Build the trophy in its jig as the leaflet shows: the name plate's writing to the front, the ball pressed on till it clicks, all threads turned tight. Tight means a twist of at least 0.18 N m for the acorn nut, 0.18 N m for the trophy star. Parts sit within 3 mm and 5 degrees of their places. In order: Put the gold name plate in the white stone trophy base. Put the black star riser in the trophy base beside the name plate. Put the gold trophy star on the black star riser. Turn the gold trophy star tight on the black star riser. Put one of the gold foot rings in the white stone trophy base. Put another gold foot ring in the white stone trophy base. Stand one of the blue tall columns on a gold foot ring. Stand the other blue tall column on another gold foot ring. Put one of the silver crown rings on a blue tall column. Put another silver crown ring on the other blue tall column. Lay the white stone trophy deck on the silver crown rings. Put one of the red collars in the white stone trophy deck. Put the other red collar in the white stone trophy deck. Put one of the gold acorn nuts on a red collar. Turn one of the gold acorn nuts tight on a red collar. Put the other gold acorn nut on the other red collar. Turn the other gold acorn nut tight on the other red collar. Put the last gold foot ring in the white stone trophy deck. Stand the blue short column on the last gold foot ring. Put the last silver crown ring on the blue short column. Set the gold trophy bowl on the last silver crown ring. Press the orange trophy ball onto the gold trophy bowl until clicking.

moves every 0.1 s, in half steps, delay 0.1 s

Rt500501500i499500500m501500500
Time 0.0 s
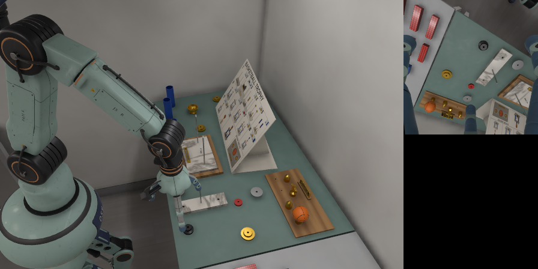C542 R474684381500600500479500598142t500418647i571541647m429541647e408568400

R500496500t500512500i490494500m510494500
R500492500
R500492500t500511499i491495499m509495499
Rt500507499i491495499m509495499
Rt500506500i490495500m510495500
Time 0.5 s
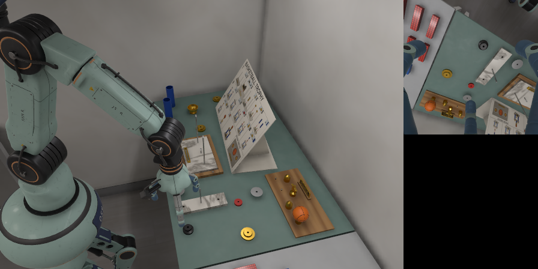C542 R474683381500600500479500598122t500431647i560534647m440534647e407568400

Rt500505500i490494500m510494500
Rt500506500i489494500m511494500
Rt500507500i490494500m510494500
Rt500508500i490494500m510494500 B506503500
Rt500508500i490494500m510494500 B519510500
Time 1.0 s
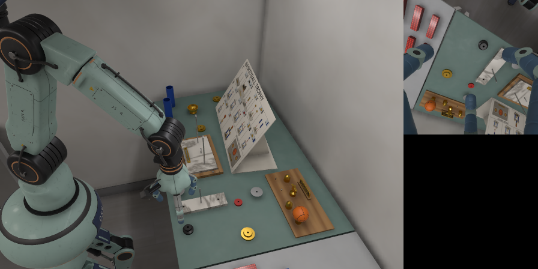C542 R474683381500600500479500598092t500441646i545526647m455526647e407568400

Rt500508500i490494500m510494500 B533517500
Rt500509500i490494500m510494500 B542522500
Rt500510500i490494500m510494500 B544524500
Rt500512500i490494500m510494500 B539521500
Rt500512500i489494500m511494500 B528515500
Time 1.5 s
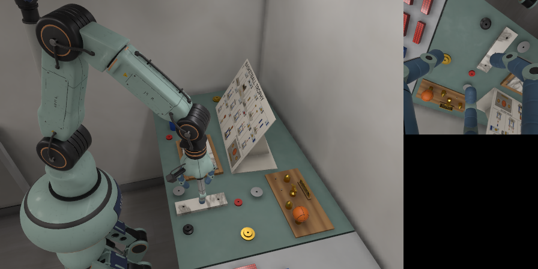C542 R491683396500600500479500598061t500455647i530518647m470518647e422568413

Rt500512500i489494500m511494500 B513507500
Rt500512500i491494500m509494500 B509502500
Rt500512500i495497500m505497500 B519503500
Rt500512500i497498500m503498500 B535506499
Rt500502499i495498498m505498498 B546508499
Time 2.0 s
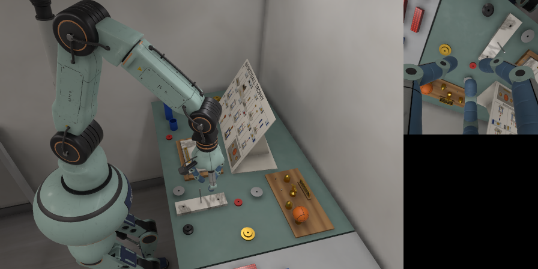C542 R499683401501600501479500598030t500473647i518510647m482510647e432568420

Rt500509495i484491492m516491492 B546508500
Rt500502499i497499499m503499499 B539507500
Rt500512496i489493494m511493494 B524504500
Rt500518493i483490488m517490488
Rt500497502i507504503m493504503
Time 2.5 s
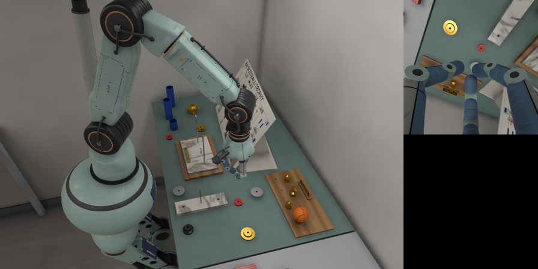C542 R519684409499600500479500598006t500484643i507504642m493504642e452568428

Rt500493505
hold
hold
hold
hold
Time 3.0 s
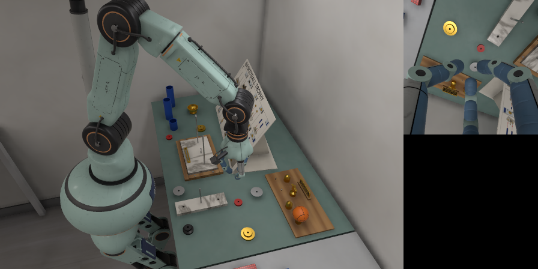C542 R518683409500600500479500598021t500481647i516509646m484509646e452568428

R514510507500504500500
R533522516500510500500
R556536525500520500500
R571546534500532500500
R583552540500546500500
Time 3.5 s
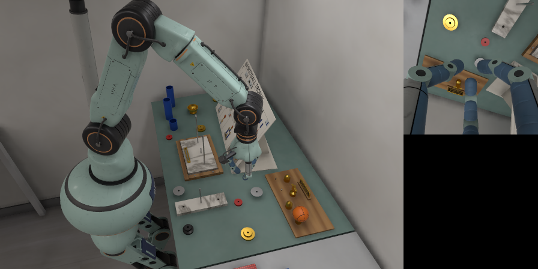C542 R527689413499600500491500600022t500481647i516509646m484509646e459571428

R591558542501558497500
R595562544501568497500
R595562544501574497500
R595562544501576497500
R596562546501578497500
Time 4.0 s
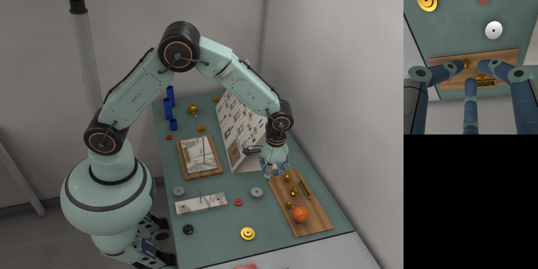C542 R552705424499600500549501587022t500481647i516509646m484509646e483587430

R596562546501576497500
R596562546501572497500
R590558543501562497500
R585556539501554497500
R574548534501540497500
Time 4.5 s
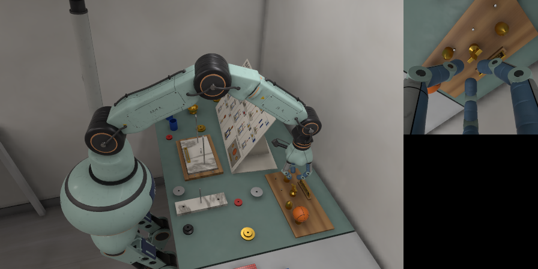C542 R578722436499600500592501539022t500481647i516509646m484509646e502613435

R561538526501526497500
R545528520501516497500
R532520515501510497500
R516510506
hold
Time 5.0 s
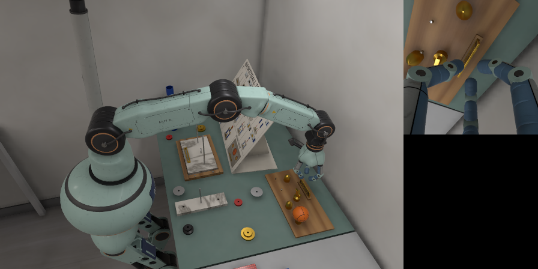C542 R591730442500600500598501520022t500481647i516509646m484509646e510636438

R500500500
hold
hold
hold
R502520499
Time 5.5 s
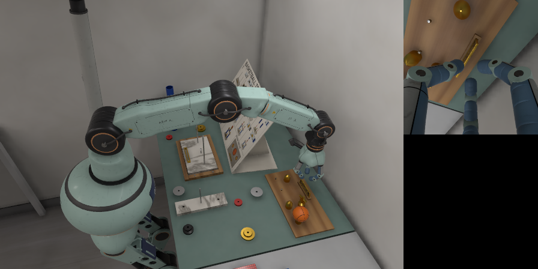C542 R591730442500600500598500520022t500481647i516509646m484509646e510636438

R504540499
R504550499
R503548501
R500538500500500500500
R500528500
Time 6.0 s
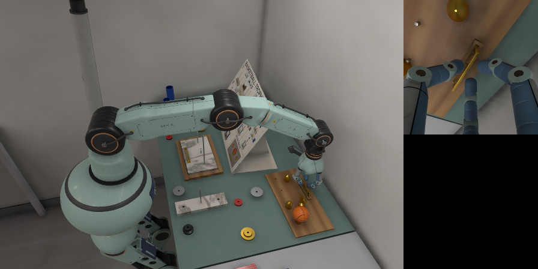C542 R592741442500600500598500520022t500481647i516509646m484509646e512645438

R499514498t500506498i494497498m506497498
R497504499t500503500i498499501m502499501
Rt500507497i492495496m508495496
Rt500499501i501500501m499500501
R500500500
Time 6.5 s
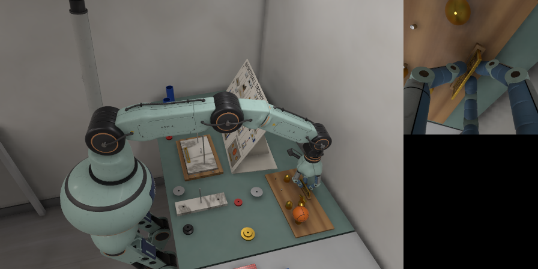C542 R592744442500600500598500520010t500486645i511507645m489507645e512647438

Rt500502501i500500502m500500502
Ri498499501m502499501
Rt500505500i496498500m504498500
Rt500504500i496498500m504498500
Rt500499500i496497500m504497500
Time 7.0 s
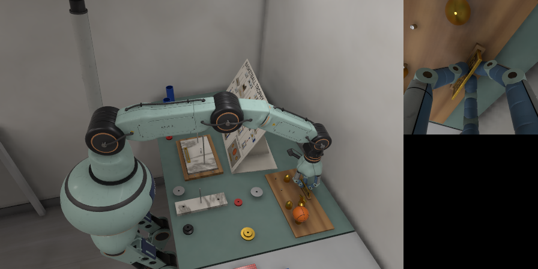C542 R592744442500600500598500520009t500488647i511506647m489506647e512647438

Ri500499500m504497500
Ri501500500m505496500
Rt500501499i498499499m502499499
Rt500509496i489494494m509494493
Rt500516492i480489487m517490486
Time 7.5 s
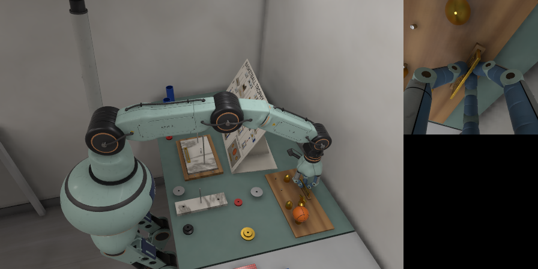C542 R592744442500600500598500520005t500487647i509505647m493505647e512647438

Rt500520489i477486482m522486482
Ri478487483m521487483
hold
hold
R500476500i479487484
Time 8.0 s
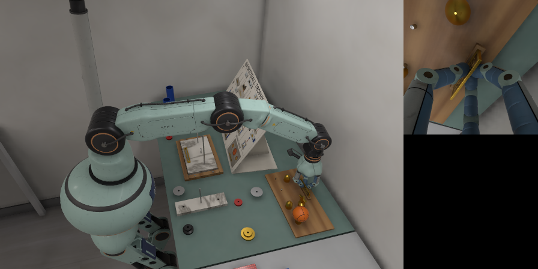C542 R592744442500600500598500520000t500489646i505504645m495504645e512647438

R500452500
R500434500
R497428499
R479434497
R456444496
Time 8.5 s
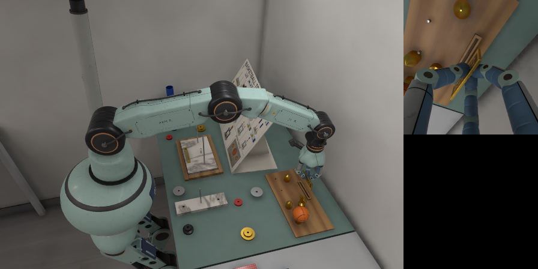C542 R591729442500600500598500520000t500489646i505504645m495504645e511637438

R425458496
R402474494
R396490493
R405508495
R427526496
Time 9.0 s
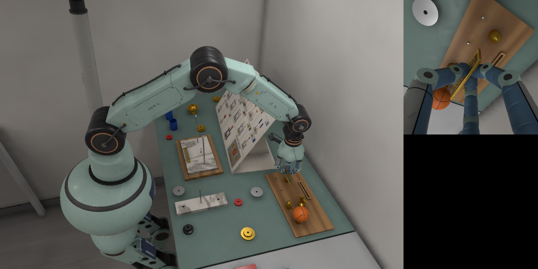C542 R568722441501600500598499520000t500489646i505504645m495504645e500608438

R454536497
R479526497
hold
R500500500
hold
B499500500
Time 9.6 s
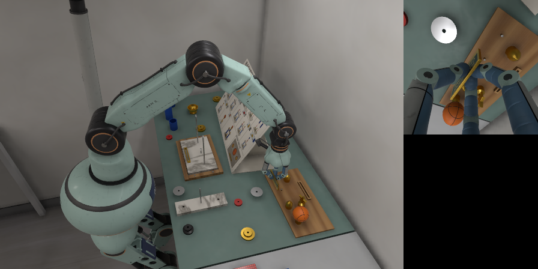C542 R559727440500600500598500520000t500489646i505504645m495504645e497604438

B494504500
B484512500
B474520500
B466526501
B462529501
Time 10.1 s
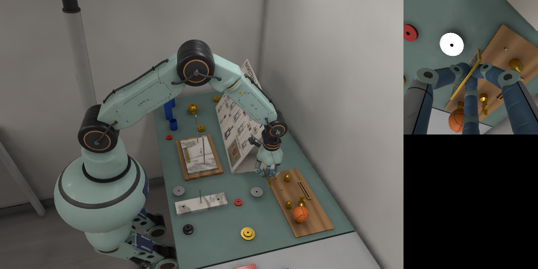C542 R550727444500600500598501520000t500489646i505504645m495504645e490604441

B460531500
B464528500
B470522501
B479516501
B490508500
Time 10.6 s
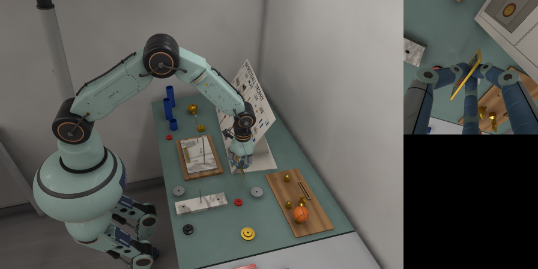C542 R528727455500600500598500521000t500489646i505504645m495504645e467604452

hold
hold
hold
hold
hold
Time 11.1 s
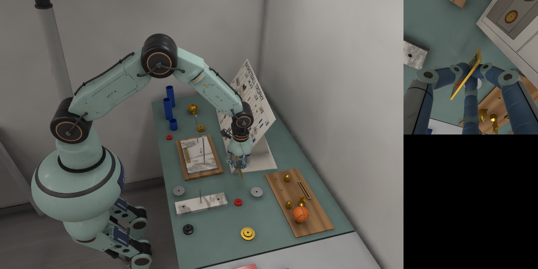C542 R527727455500600500598500521000t500489646i505504645m495504645e464604453

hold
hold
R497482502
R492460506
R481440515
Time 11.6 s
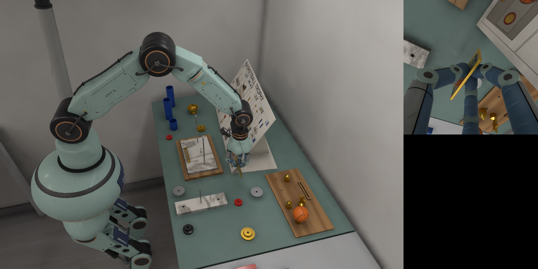C542 R526725456500600500598500521000t500489646i505504645m495504645e463603453

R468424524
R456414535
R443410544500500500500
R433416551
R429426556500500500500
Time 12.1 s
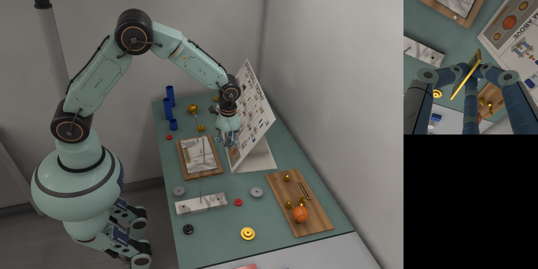C542 R514703465501600500598499521000t500489646i505504645m495504645e449587456

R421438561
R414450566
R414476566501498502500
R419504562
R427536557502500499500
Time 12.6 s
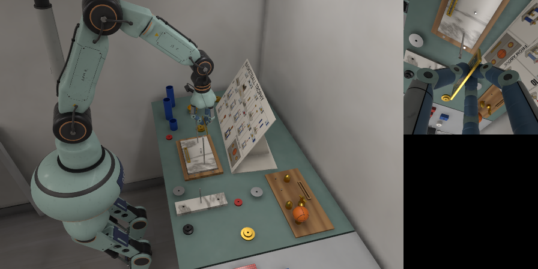C542 R492690482502600499598498521000t500489646i505504645m495504645e429573460

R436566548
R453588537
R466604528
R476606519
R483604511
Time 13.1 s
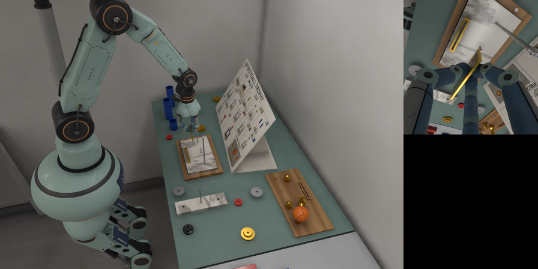C542 R479712493502600500598498521000t500489646i505504645m495504645e432577468

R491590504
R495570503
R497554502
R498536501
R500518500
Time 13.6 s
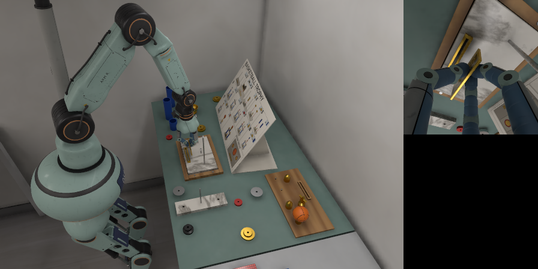C542 R477733494502600500598498521000t500489646i505504645m495504645e446590476

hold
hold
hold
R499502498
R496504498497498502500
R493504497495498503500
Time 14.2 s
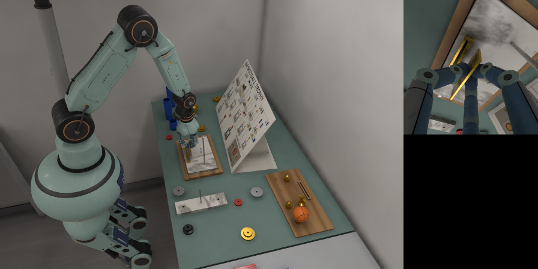C542 R476735494502600500598498521000t500489646i505504645m495504645e447591477

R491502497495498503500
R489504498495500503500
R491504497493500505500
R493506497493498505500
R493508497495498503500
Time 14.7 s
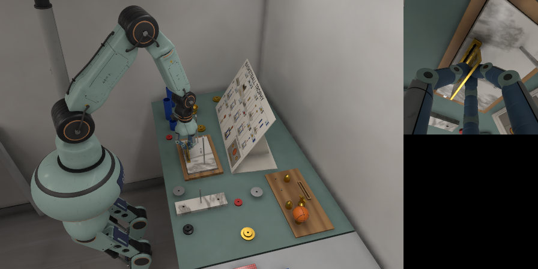C542 R474735493498600494597503522000t500489646i505504645m495504645e447592479

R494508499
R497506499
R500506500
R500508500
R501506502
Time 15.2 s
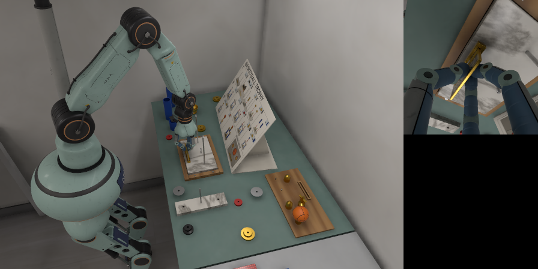C542 R473738493497600493597504523000t500489646i505504645m495504645e448594480

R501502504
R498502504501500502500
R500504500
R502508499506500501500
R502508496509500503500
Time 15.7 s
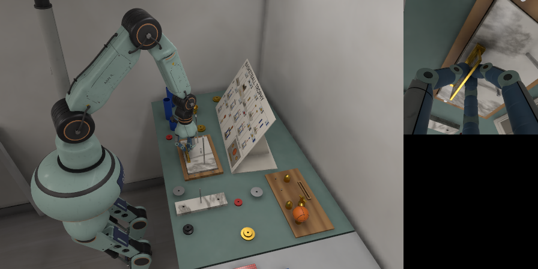C542 R473739493497600494597505523000t500489646i505504645m495504645e449595480

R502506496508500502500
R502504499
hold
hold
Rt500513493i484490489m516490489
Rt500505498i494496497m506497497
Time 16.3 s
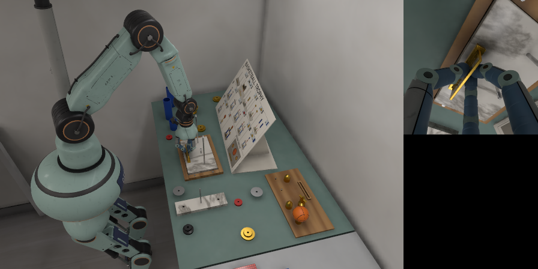C542 R473740493496600498597504523001t500489646i506504646m494504646e451596478

Rt500499500i501500500m499500500
R500502500t500497500i503501500m497501500
Rt500495499i504502499m496502499
Rt500494500i506503500m494503500
Rt500495500i507503501m494503501
Rt500499501m495503501
hold
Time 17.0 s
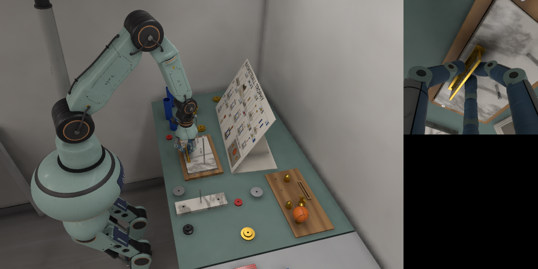C542 R473740493496600498597504523014t500482646i512507646m488507646e451596479

hold
R500480500t500489500i511506500m489506500
R501460497
R496448483500496500500
R488448465500492500500
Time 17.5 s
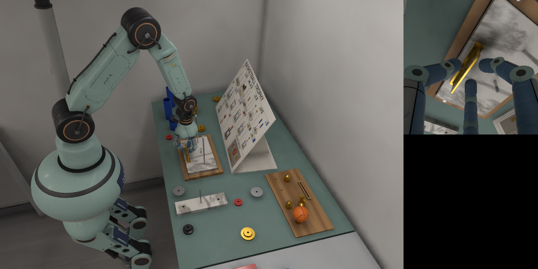C542 R473736493496600499597504523033t500475647i521512646m480512646e448592477

R478458435502484499500
R469472408500478500500
R466482390500472500500
R468492379500464500500
R476500373500460500500
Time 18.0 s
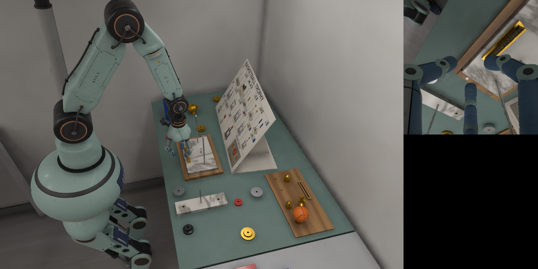C542 R467726473497600499592503540041t500471647i525514646m475514646e441581464

R486504374500460500500
R496508374501458497500
R506512375501456497500
R516516375499458498500
R525518377497462499500
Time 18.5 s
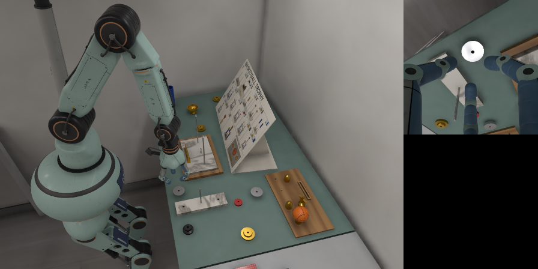C542 R464727439499600501569500572042t500471647i525514646m475514646e442580444

R533518381497466499500
R537518390498470497500
R536518408498478497500
R531514425497484499500
R528510445497490499500
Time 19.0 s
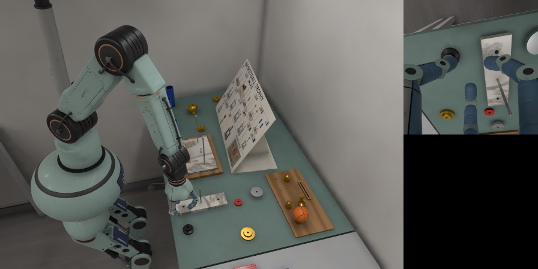C542 R472731409500600501545499589042t500471647i525514646m475514646e447587426

R518508463
R509506482499498498500
hold
R500500500
hold
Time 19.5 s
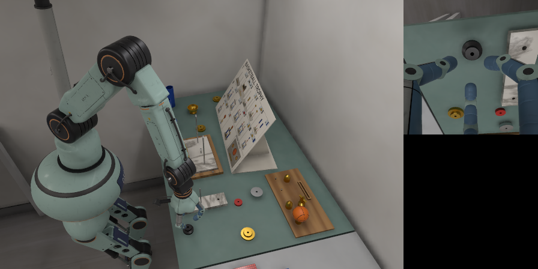C542 R476733400501600500540499592042t500471647i525514646m475514646e448591421

R500504500
R500520500499500503500
R499540503
R498552504
R497554502
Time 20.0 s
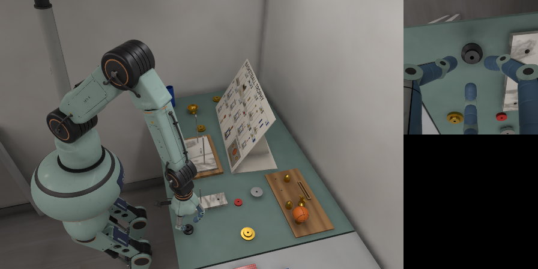C542 R476737400500600500540500592042t500471647i525514646m475514646e451594420

R500544500
R500530500
R498514501
hold
R500500500
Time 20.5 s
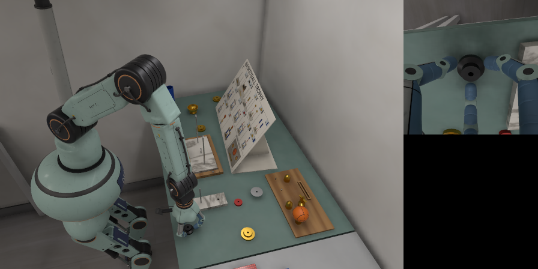C542 R476747400500600500540500592042t500471647i525514646m475514646e457602417

Rt500505500i496498500m504498500
hold
Rt500505500
Rt500505500i496498500m504498500
Rt500505500i496498500m504498500
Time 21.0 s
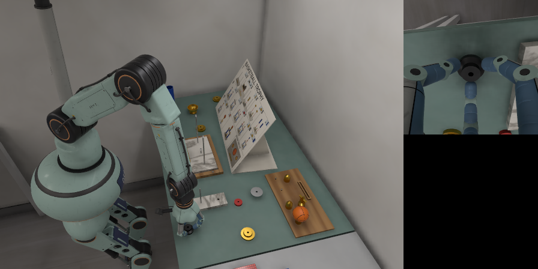C542 R476747400500600500540500592033t500476647i522512646m479512646e457602417

Rt500505500i496498500m504498500
Rt500505500i496498500m504498500
Rt500505500i500501500m499500500
Rt500504498i494497498m506497498
Rt500509495i488493494m512493494
Rt500512493i483489490m518489490
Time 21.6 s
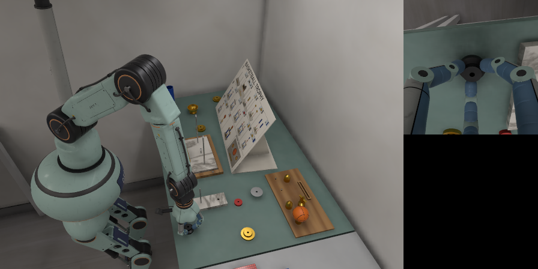C542 R476747400500600500540500592025t500483647i519512647m481511647e457602417

hold
hold
R500484500
R500464500498502501500
R498440504498508501500
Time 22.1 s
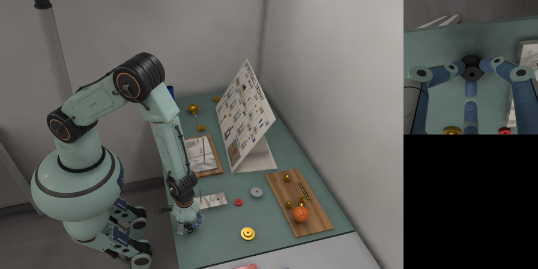C542 R476745400500600500540500592025t500483646i519511647m481511647e456601417

R494420509500516500500
R484402523500526500500
R474394537500536500500
R464398551500544500500
R456412564501548502500
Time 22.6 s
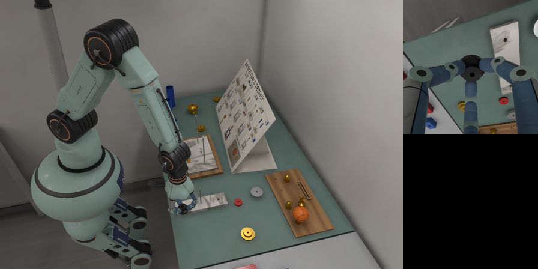C542 R472720406500600499561501579025t500483646i519511647m481511647e441582427

R450422580501554502500
R451434591501560502500
R455448601503562501500
R463460610503564501500
R478476617503566501500
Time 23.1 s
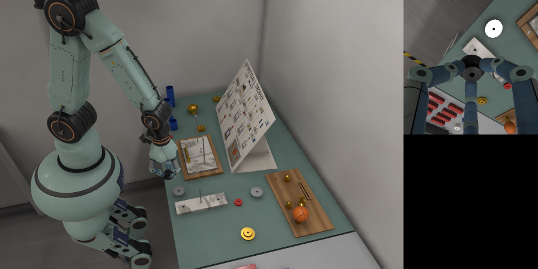C542 R459702430500600499593500536025t500483646i519511647m481511647e416567444

R493488621503568501500
R513500619503566501500
R532512618503566501500
R549526612503562501500
R563534603504560499500
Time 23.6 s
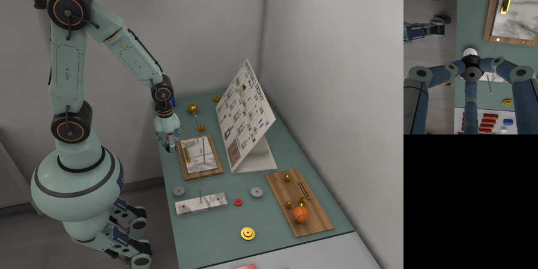C542 R462701462500600498597500474025t500483646i519511647m481511647e412566452

R571544594504556499500
R575554585503550501500
R570562571502542499500
R562568559503536498500
R545566542503526498500
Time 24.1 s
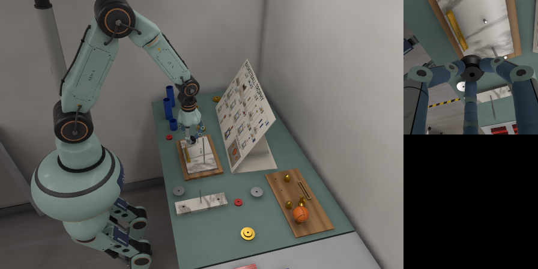C542 R481715484499600499574500433025t500483646i519511647m481511647e435578465

R530560526502518499500
R517550515502512499500
R508536509501506497500
R502520503
hold
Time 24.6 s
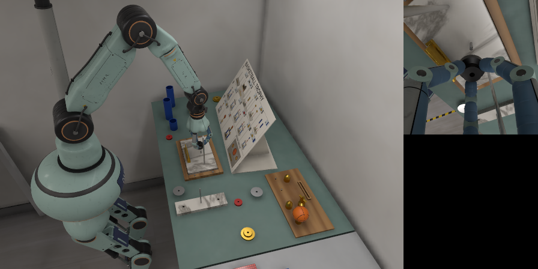C542 R487728490499600499565500424025t500483646i519511647m481511647e447589472

R500500500
hold
hold
R501502504
R502504506
R503506508497500499500
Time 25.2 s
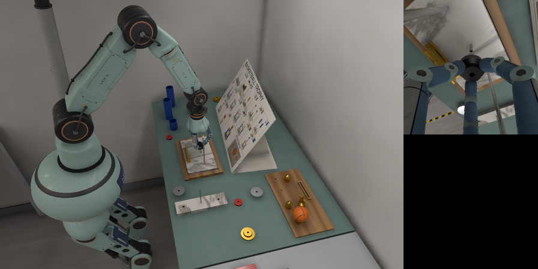C542 R487728490500600499565500424025t500483646i519511647m481511647e448590472

R503506508496500498500
R500504507
R500504507499500498500
R503504508498500497500
R503506508
